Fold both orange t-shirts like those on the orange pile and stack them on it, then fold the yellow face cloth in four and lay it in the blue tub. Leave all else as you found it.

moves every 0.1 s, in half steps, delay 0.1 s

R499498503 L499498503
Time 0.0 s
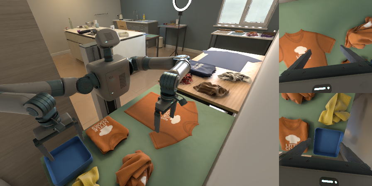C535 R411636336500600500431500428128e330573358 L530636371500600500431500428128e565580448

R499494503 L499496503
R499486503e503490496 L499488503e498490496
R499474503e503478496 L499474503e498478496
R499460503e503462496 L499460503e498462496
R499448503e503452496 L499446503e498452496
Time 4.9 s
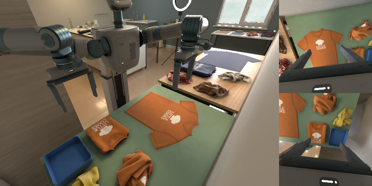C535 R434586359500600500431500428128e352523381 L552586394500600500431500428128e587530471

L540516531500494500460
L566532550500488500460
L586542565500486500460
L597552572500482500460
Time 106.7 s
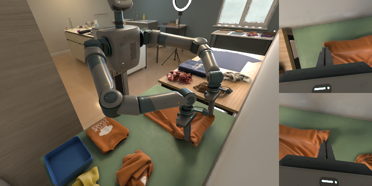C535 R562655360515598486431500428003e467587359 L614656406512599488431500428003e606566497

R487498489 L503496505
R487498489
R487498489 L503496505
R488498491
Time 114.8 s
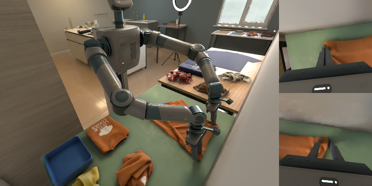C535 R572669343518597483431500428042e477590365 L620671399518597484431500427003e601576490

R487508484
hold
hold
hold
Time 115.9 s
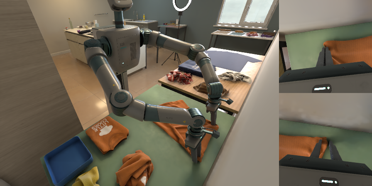C535 R571671341518597483431500428032e476591365 L620671399518597484431500427003e601576490

R500508500
hold
R499506503498500501491
R503504505
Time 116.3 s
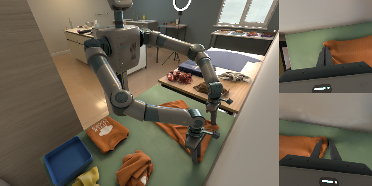C535 R571672340518597484431501428032e476591366 L620671399518597484431500427003e601576490

R504504507498500501482
R504504507
R502504508500500500493
R503504510500500500493
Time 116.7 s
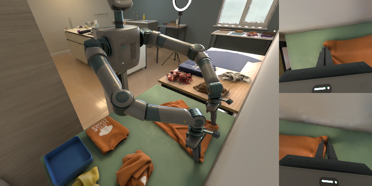C535 R572672341518597483431500428005e477591366 L620671399518597484431500427003e601576490

R502504508
R502504508500500500495
hold
hold
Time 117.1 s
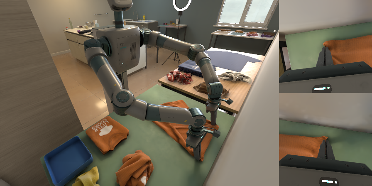C535 R573672342518597483431500428003e477592366 L620671399518597484431500427003e601576490

hold
hold
L499500503500500500525
hold
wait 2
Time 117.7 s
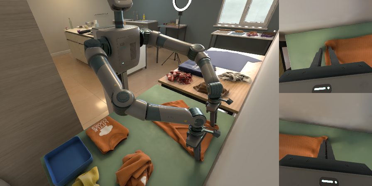C535 R573672342518597483431500428003e477592367 L620671399518597484431500427028e601576490

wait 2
L496474502499500498508
L494450506
L486426512500502500500
L479420523501504502500
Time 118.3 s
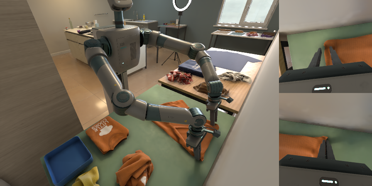C535 R573672342518597483431500428003e477592367 L620667399518597483431500427036e602575491

L470422537505506504500
L461432554507506505500e523456538
L453440572508506507500e526458552
L443448586508506507500e529456564
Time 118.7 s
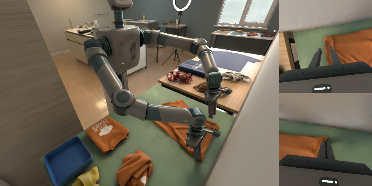C535 R573672342518597483431500428003e477592366 L615656405516597485429501429036e606567497

L436454604508508507500
L431460611509508509500
L428468618511508508500
L427474616511508508500
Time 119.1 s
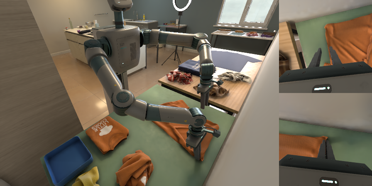C535 R573672342518597483431500428003e477592366 L605648421513598488426501432036e611561509

L428484613511508508500e516484571
L429492608510508510500e512490564
L431504602510510510500e508494552
L431514598510512510500
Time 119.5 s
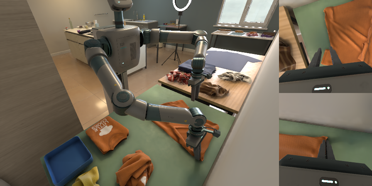C535 R573672342518597483431500428003e478592367 L594646438508599492424501436036e614558521

L432526597512512509500
L432532592512512509500
L440534581509510509500
L450532566508510507500
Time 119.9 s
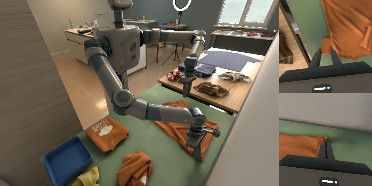C535 R573672342518597483431500428003e478592367 L584650453503600497419501441036e615559529

L467522543506506506500
hold
hold
hold
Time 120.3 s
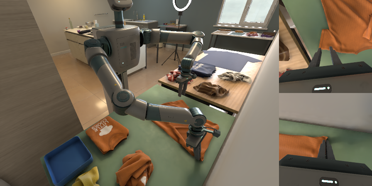C535 R573672342518597483431500428003e478592367 L579653460501600500417500444036e615562533

hold
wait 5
L504504503500506500500
L511510508500514500500
L518520513500522500500
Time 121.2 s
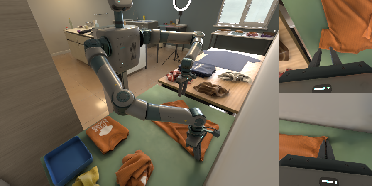C535 R573672342518597483431500428003e478592367 L579653460500600500417500444036e615562533

L522530515500528500500
L522540515499532498500e501508513
L521546513499534498500e498514505
L517554511499528498500
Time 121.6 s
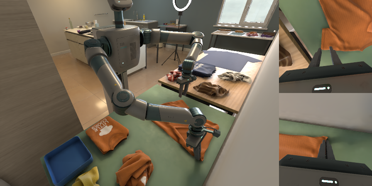C535 R573672342518597483431500428003e478592367 L582658462500600500410500456036e615563536

L514558508500520500500
L508558507
L505550504
L501532502
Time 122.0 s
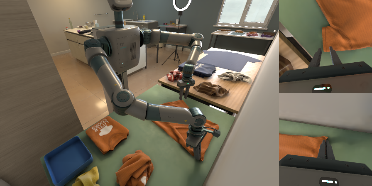C535 R573672342518597483431500428003e478592367 L585667464500600500405500468036e614567537

hold
hold
L498500501
hold
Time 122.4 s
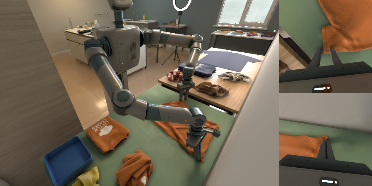C535 R573672342518597483431500428003e478592367 L585671464500600500405500468036e614570536

hold
L498502501
L498506501
L498508501
L497508499
L499508498
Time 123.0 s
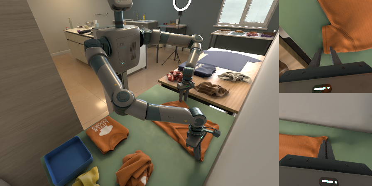C535 R573672342518597483431500428003e478592367 L585672464500600500405500468036e614570536

L499508498
L497506499500500500493
L496504500
L493504499500500500487
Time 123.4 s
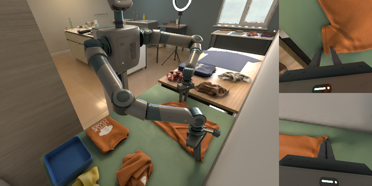C535 R573672342518597483431500428003e478592367 L585673464500600500405500468034e614571536

L491504500
L490504499501500497492
L488504500
L488504500502500499493
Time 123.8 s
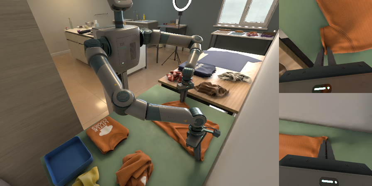C535 R573672342518597483431500428003e478592367 L584673464500600500405500468013e614571536

L488504500500500500493
L490504499
hold
hold
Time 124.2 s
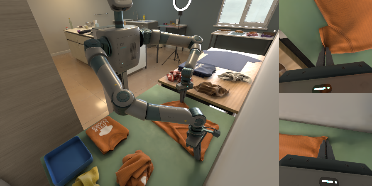C535 R573672342518597483431500428003e478592367 L583673463500600500405500468004e614571535

hold
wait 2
L497496506
L495494512
L495492519501500502500
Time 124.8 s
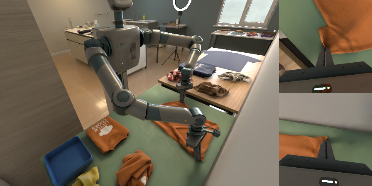C535 R573672342518597483431500428003e478592367 L583673463500600500405500469004e614571535

L495492523
L495494528
L496496530
L498498533
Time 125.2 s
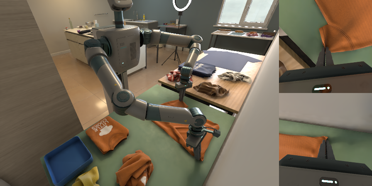C535 R573672342518597483431500428003e478592367 L582672467500600500405500469004e614571538

L500498532
L499500530
L500500525
L498500517
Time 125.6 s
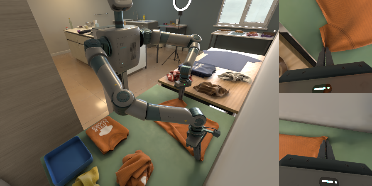C535 R573672342518597483431500428003e478592367 L582672472500600500405500469004e614571543

hold
hold
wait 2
R495504503
R492504507 L496498505 B502500500
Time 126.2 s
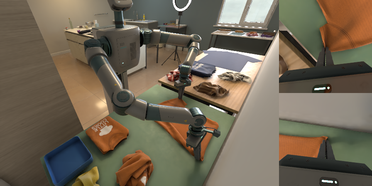C535 R573672342518597483431500428003e478592367 L582672474500600500405500469004e614571545

R489506509 L490498508 B505500500
R484506513 L484498513 B509500500
R479506516 L482500517 B511500500
R475504521 L478500521 B513500500
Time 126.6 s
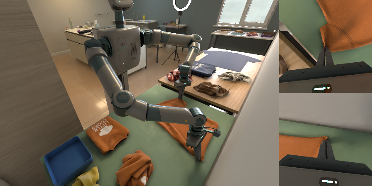C535 R574672342518597483431500428003e478592365 L582672473500600500405500468004e615571544

R471504523 L474500523 B514500500
R469504526 L469498526 B515500500
R469504526 L470498528 B516500500
R467504527 L470498528e499502510 B516500500
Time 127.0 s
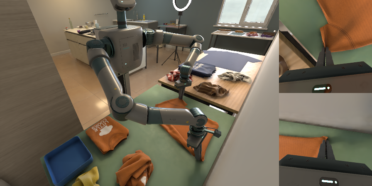C535 R574672342518597483431500428003e477593359 L583672473500600500405500469004e619572542

R467506527 L470498528e499498507 B516500500
R468504525 L472498524e499500507 B514500500
R471504523 L474498523 B513500500
R474504519 L477500520 B511500500
